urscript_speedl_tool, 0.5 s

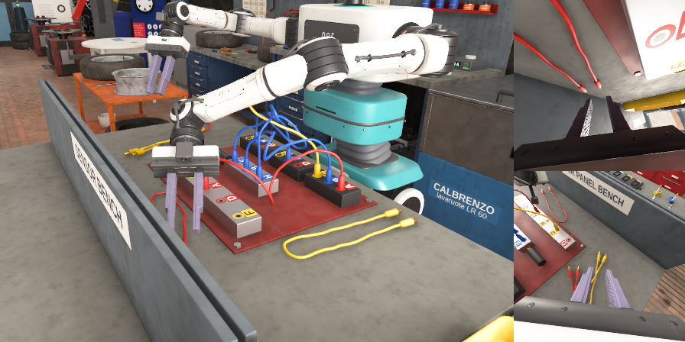R -303 290 1250, -22 83 -52, -92 0 39, 30. L -130 399 650, 6 55 -83, 100 0 7, 35. Base. Camera 1342, 0 41 91, 100 -1 0

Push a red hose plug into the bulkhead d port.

speedl(in_tool([0.000, 0.000, 0.000, 0.00, 0.00, 0.00]), a=5) # right
rq_move(195) # right
speedl(in_tool([0.065, 0.003, 0.048, 0.11, 0.13, 0.08]), a=5) # left
rq_move(186) # left
set_base([0.000, 0.000, 0.000])
